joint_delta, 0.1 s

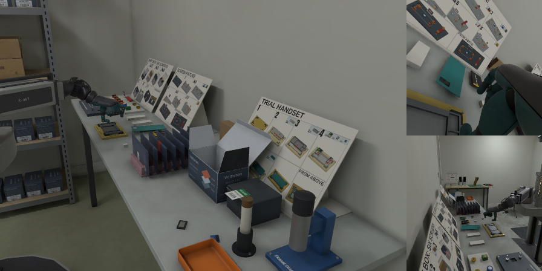R joints -58 87 22 -52 -67 71, 482 423 876, 29 -8 -95, 96 -2 29, 31, tips 15 12 111, 16 80 108, 7 36 87, -8 31 78, -18 32 70. Torso joints 558. Base. Camera 645 -1088 1345, 16 92 -35, 99 -16 2

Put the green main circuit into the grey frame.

R557489492482566654495t500503497i500498498m500500499r500500499l501500500 B500500500
